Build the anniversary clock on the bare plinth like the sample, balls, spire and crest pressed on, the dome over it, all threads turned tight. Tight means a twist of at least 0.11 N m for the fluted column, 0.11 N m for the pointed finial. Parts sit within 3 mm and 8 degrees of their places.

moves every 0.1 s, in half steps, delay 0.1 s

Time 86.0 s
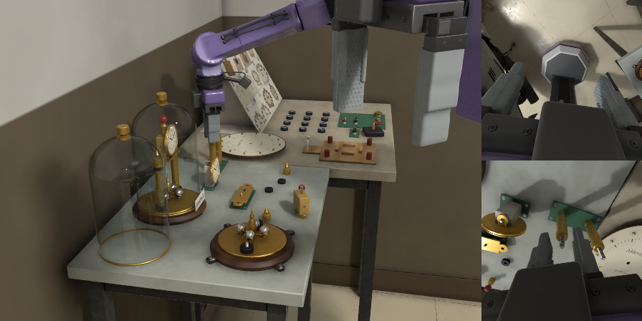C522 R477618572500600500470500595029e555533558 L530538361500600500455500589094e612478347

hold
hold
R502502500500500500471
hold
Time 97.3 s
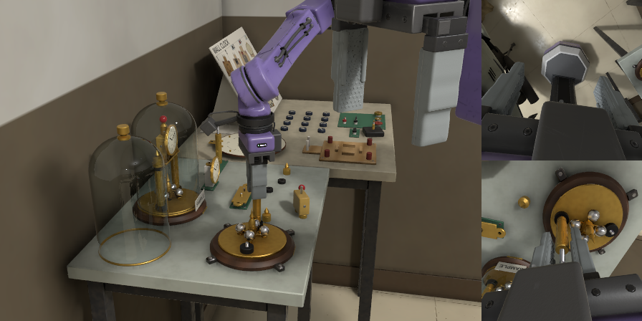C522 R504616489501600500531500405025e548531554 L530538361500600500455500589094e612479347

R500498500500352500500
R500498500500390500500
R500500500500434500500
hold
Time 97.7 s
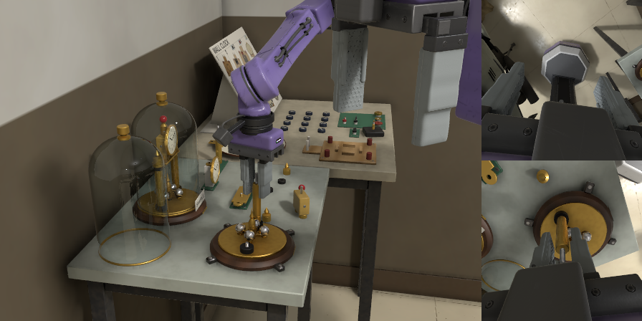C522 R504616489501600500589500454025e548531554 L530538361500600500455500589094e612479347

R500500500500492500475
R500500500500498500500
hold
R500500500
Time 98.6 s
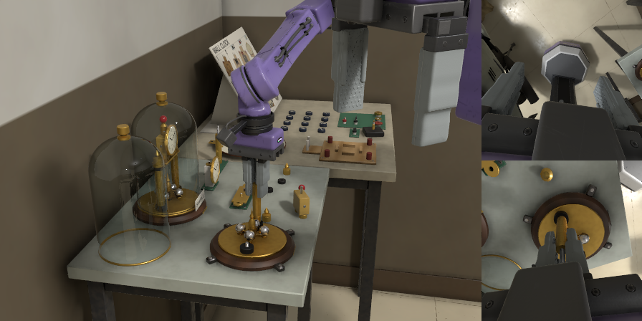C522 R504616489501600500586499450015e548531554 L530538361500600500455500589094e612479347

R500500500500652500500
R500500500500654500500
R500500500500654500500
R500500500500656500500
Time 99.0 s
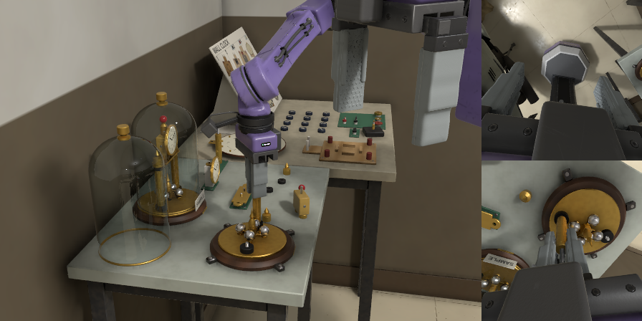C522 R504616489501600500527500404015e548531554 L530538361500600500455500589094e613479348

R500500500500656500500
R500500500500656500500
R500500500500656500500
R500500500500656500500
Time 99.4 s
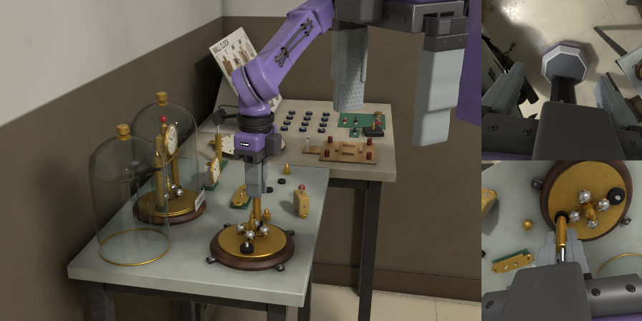C522 R504616489500600499448500414015e549532554 L530538361500600500455500589094e613479348

R500500500500656500500
R500500500500656500500
R500500500500656500500
R500500500500656500500
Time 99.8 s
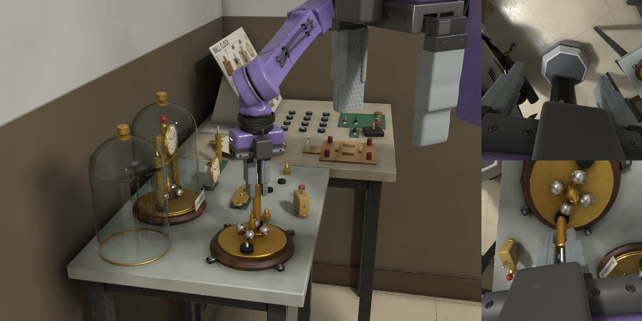C522 R504616489500600499402500479015e549531554 L530538361500600500455500589094e613479348

R500500500500656500500
R500500500500656500500
R500500500500656500500
R500498500500656500500
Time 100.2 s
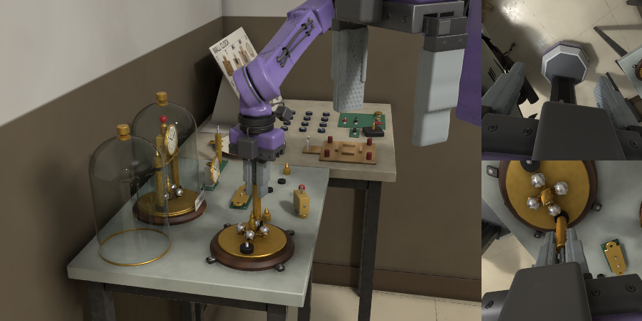C522 R504616489499600500418500557015e549531554 L530538361500600500455500589094e613479348

R500498500500654500500e500504500 Le500498500
R500498500500654500500
R500498500500656500500
R500498500500656500500
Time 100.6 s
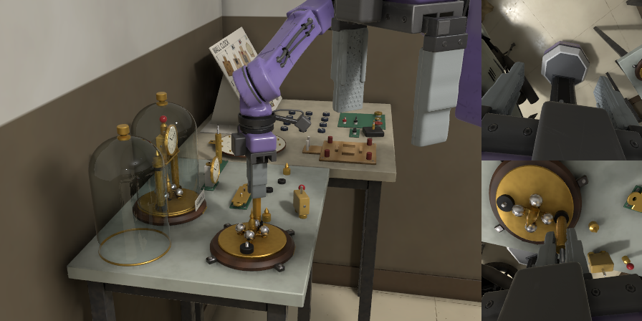C522 R504616489499600500484500599015e548531554 L530538361500600500455500589094e613479348

R500498500500656500500
R500498500500656500500
R500498500500656500500
R500498500500648500500
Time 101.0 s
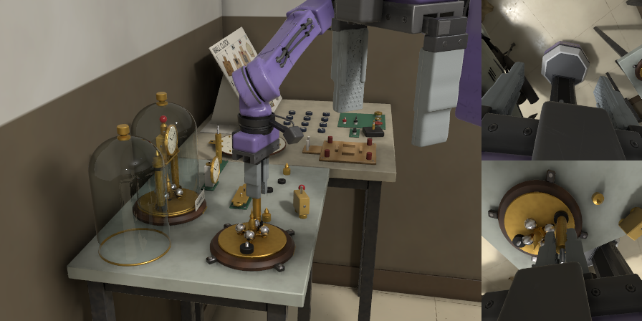C522 R504616489500600501561500579015e548531554 L530538360500600500455500589094e613479348

R500498500500610500500
R500498500500566500500
hold
hold
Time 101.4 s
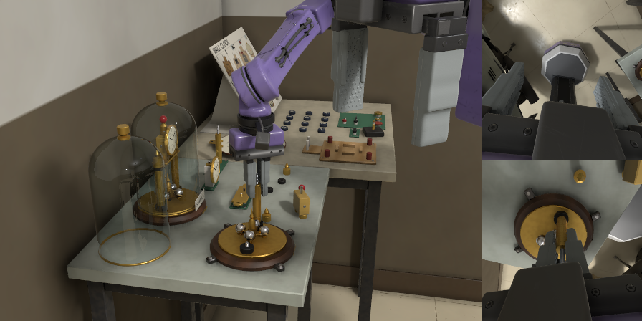C522 R504616489500600501596500526015e548531554 L530538360500600500455500589094e613479348

hold
hold
R500498500500500500510
hold
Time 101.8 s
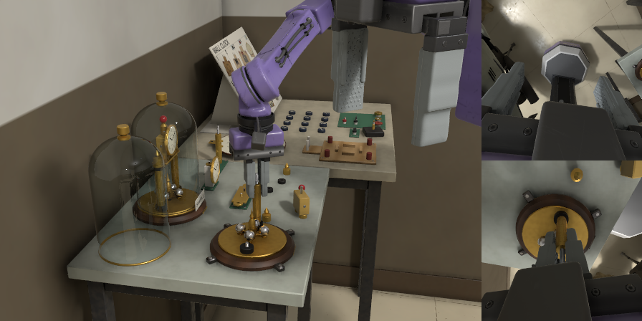C522 R504616489500600501598500522015e548531554 L530538360500600500455500589094e613479348

hold
hold
R500500500500492500500
R500500500500456500500
R500500500500410500500
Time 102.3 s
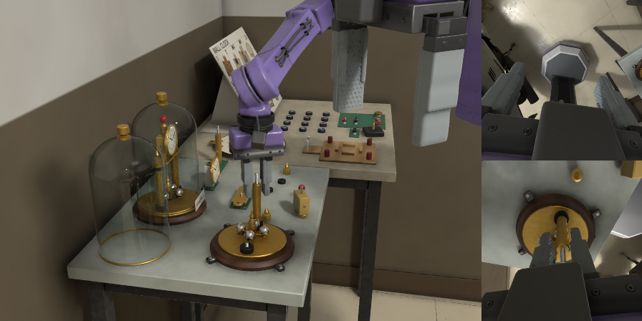C522 R504616489500600501597500524025e548531554 L530538361500600500455500589094e613479348

R500500500500374500500
R500500500500354500500
R500500500500348500500
R500500500500346500500
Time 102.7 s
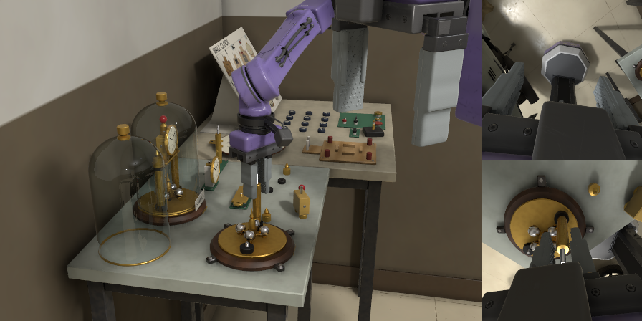C522 R504616489500600501566500575025e548531554 L530538361500600500455500589094e613479348

R500500500500344500500
R502500500500344500500
R502500500500344500500
R502500500500344500500
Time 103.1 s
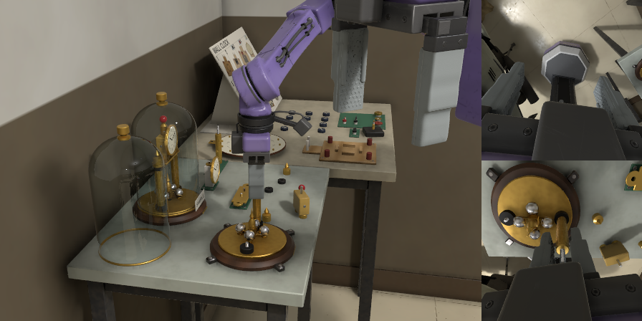C522 R504616489499600500501500600025e548531554 L530538361500600500455500589094e613479348

R500500500500344500500
R500500500500344500500
R500500500500344500500
R500500500500344502500
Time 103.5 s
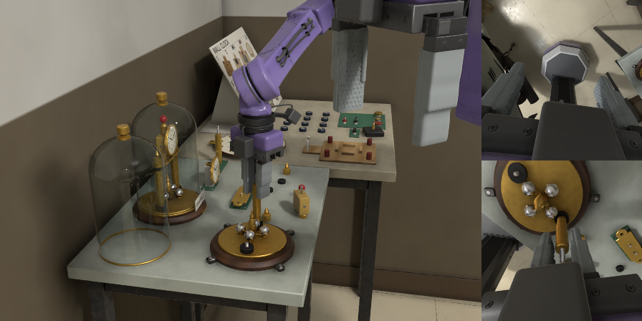C522 R504616489500600500428500569025e549531554 L530538361500600500455500589094e613479348

R500500500500344502500
R500500500500344502500
R500500500500346500500
R500498500502346500500
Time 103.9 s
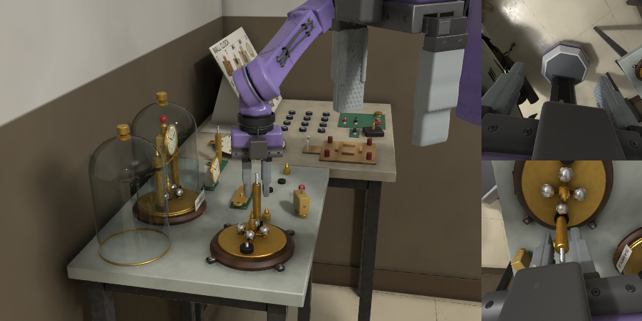C522 R504616489500600499401499484025e549531555 L530538361500600500455500589094e613479348

R500498500500344500500
R500498500500344500500
R500500500500344500500
R500500500500344500500
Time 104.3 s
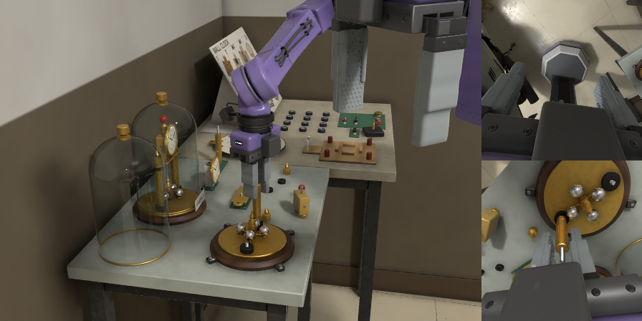C522 R504616489501600499443500418025e548531554 L530538360500600500455500589094e613479348

R500500500500344502500
R502500500500344500500
R502500500500344500500e502508502 Le500498500
R500500500500344500500
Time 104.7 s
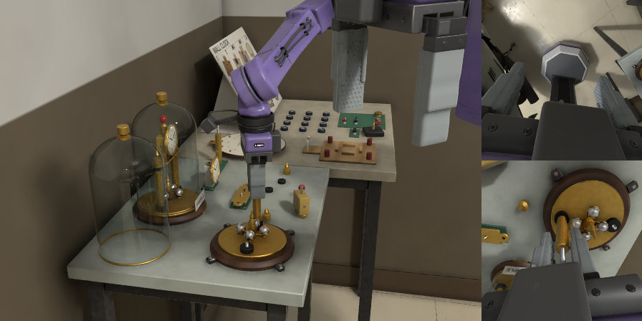C522 R504616489501600500521500402025e548531554 L530538360500600500455500589094e613479348

R500500500500346500500
R500500500500352500500
R500500500500390500500
R500500500500434500500
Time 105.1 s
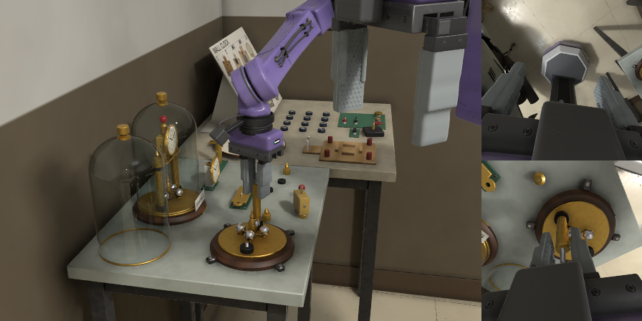C522 R504616489501600501585500447025e548532554 L530538361500600500455500589094e613479348

hold
R500498500500490500475
hold
hold
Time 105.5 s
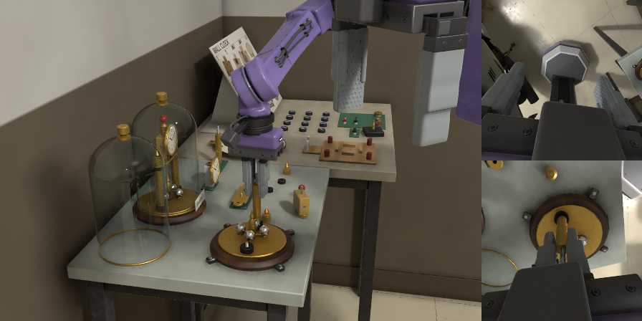C522 R504616489501600501594500465015e548532554 L530538360500600500455500589094e613479348

hold
R500500500500508500500
R500500500500546500500
R500500500500590500500
R500500500500628500500
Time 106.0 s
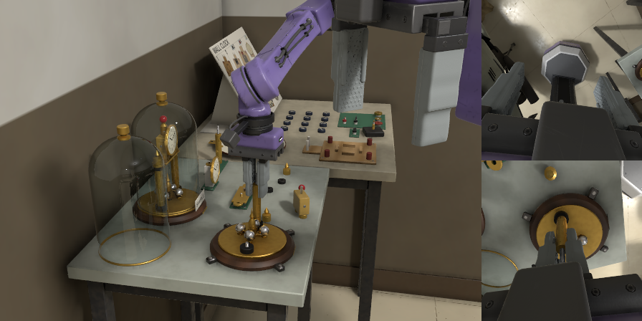C522 R504616489501600501592500461015e548532554 L530538361500600500455500589094e613479348

R500500500500646500500
R500500500500652500500
R500500500500654500500
R500500500500656500500
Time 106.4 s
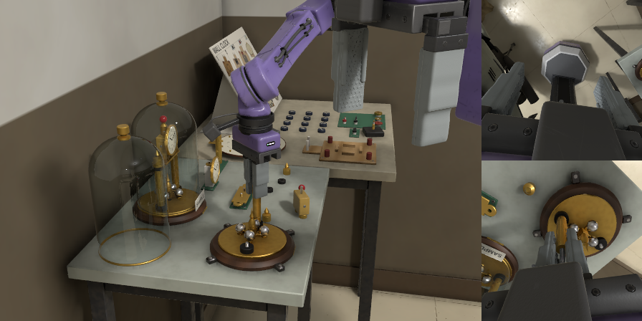C522 R504616489501600500546500411015e548531554 L530538361500600500455500589094e613479348

R500498500500656500500
R500498500500656500500
R500498500500656500500
R500498500500656500500
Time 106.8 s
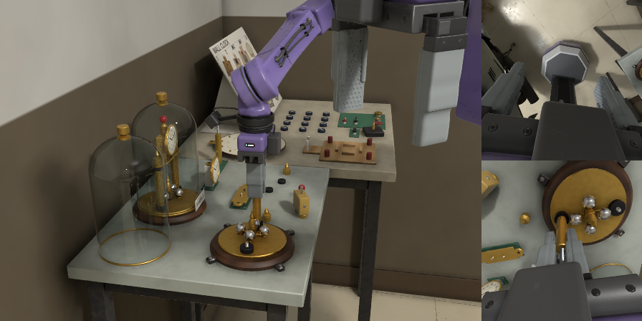C522 R504616489501600500467500406015e548532554 L530538360500600500455500589094e613479348

R500498500500656500500
R500498500500656500500
R500498500500656500500
R500498500500656500500
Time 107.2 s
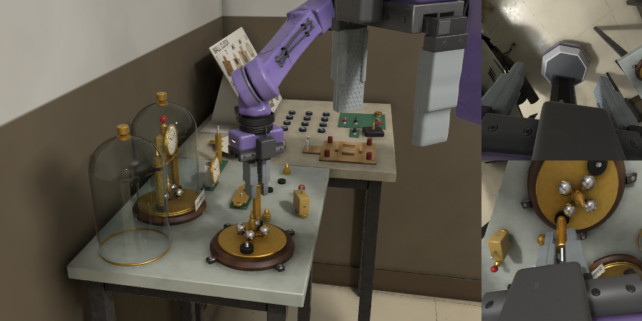C522 R504616489500600499409500459015e549532554 L530538360500600500455500589094e613479348

R500498500500656500500
R500498500500656500500
R500498500500656500500
R500498500500656500500
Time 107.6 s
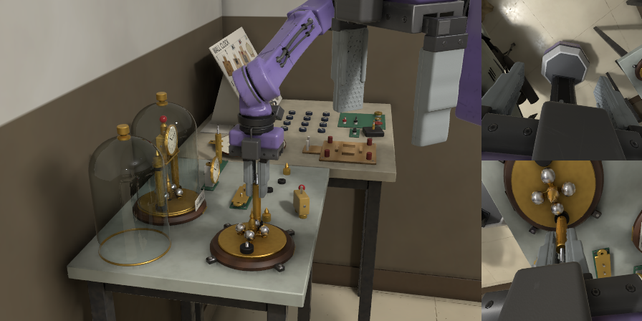C522 R504616489500600499408500539015e549531554 L530538361500600500455500589094e613479348

R500498500500656500500
R500498500500656500500
R500498500500656500500
R500498500500654500500
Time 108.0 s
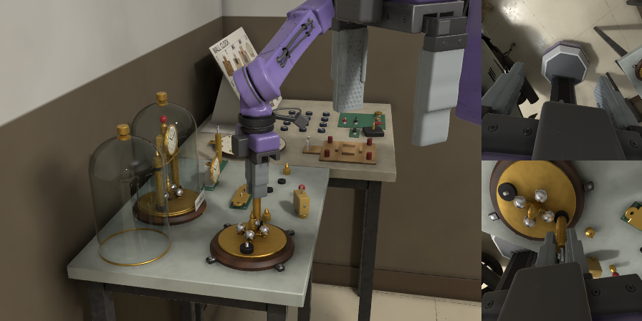C522 R504616489499600500465500594015e548531554 L530538361500600500455500589094e613479348

R500498500500654500500e498500498
R500498500500656500500
R500498500500656500500
R500498500500656500500
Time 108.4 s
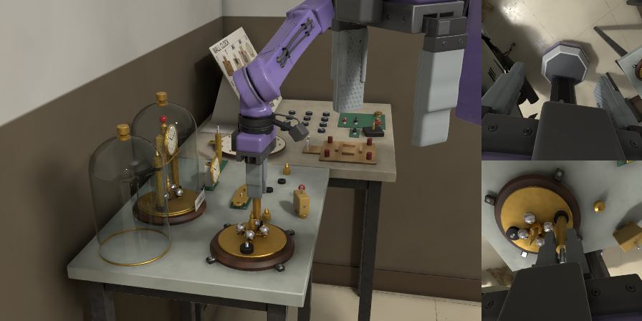C522 R504616489499600500534500594015e548531554 L530538361500600500455500589094e613479348

R500498500500648500500
R500498500500610500500
R500498500500566500500
hold
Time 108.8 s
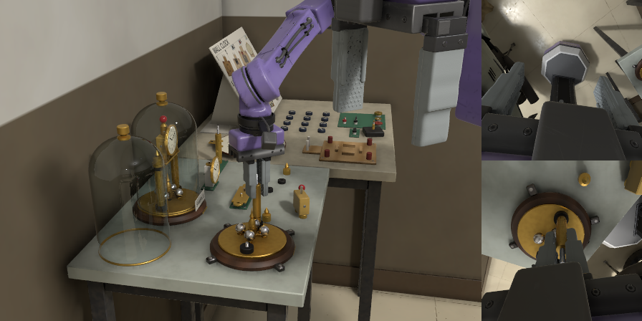C522 R504616489500600501591500541015e548530554 L530538360500600500455500589094e613479348

hold
hold
hold
R500498500500500500510
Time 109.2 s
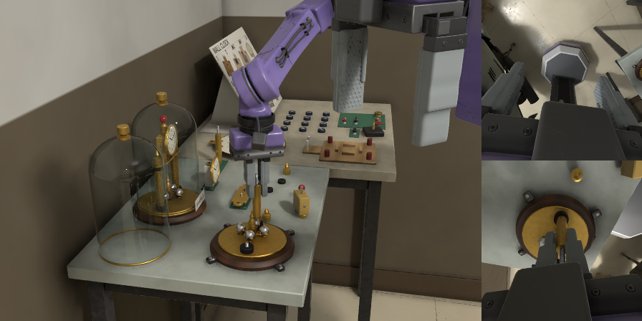C522 R504616489500600501598500522015e548530554 L530538360500600500455500589094e613479348

hold
hold
hold
R500500500500492500500
R500500500500456500500
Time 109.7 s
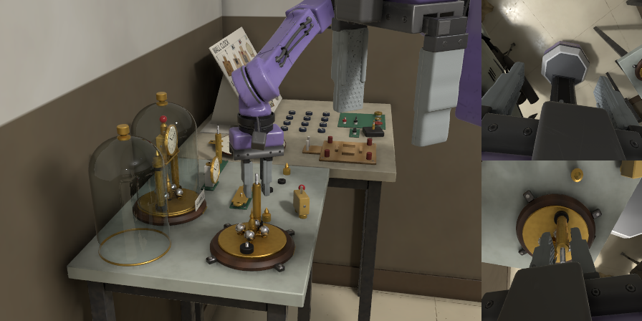C522 R504616489500600501598500522025e548530554 L530538361500600500455500589094e613479348

R500500500500410500500
R500500500500374500500
R500500500500354500500
R500500500500348500500
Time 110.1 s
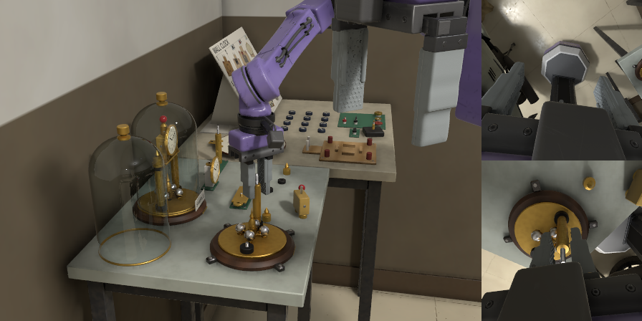C522 R504616489500600501579500561025e548530554 L530538361500600500455500589094e613479348

R500498500500346500500
R500498500500344500500
R500498500500344500500
R500500500502344500500
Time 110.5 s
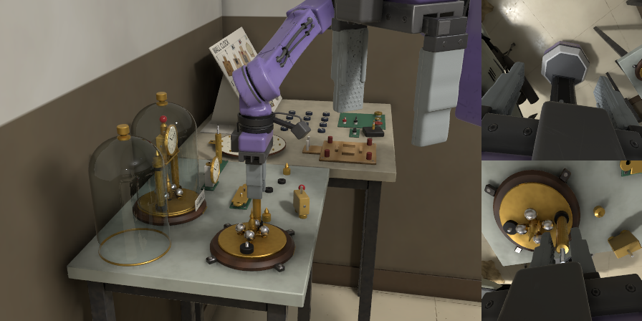C522 R504616489499600500511500599025e548531554 L530538361500600500455500589094e613479348

R500500500502344500500
R500500500502344500500
R500500500500344500500
R500500500500344500500
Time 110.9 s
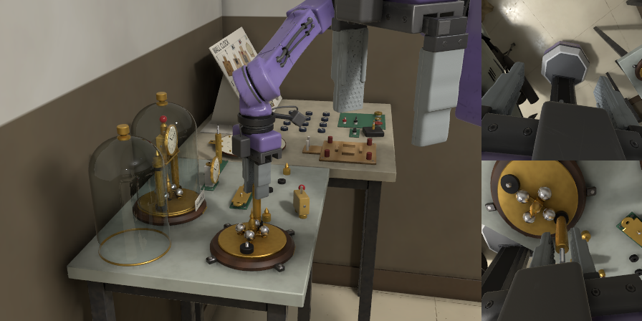C522 R504616489499600500435499576025e548531554 L530538360500600500455500589094e613479348

R500500500500346500500
R502500500500346500500
R502500500500346500500
R502500500500344500500
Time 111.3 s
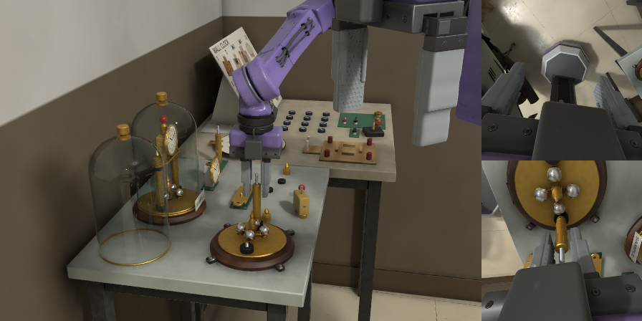C522 R504616489500600499400500505025e548531554 L530538361500600500455500589094e613479348

R500500500500344500500
R500500500500344500500
R500498500500344500500
R500500500500344500500
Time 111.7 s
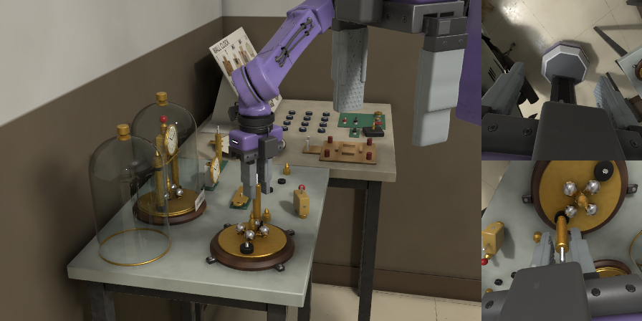C522 R504616489500600499428500431025e548531554 L530538361500600500455500589094e613479348

R500500500500344500500
R500500500500344500500
R500500500500344500500
R500498500500344500500
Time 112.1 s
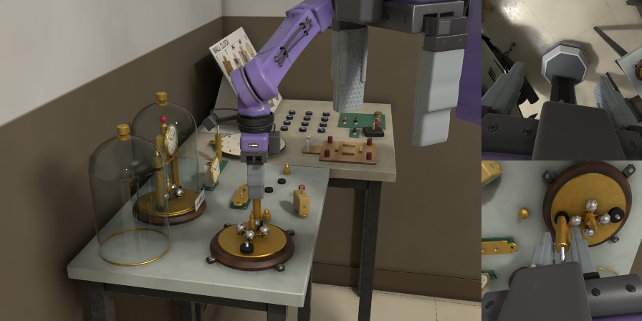C522 R504616489501600500501500400025e548530554 L530538361500600500455500589094e613479348

R500498500500344500500
R502500500500344500500
R502500500498352500500e500506502
R500500500498390500500
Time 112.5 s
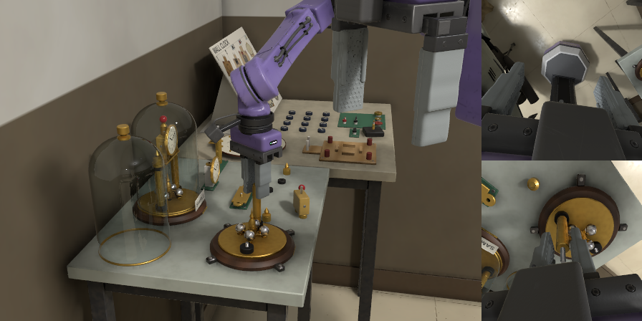C522 R504616489501600501573500432025e548530554 L530538361500600500455500589094e613479348

R500500500500434500500
hold
R500500500500490500475
hold
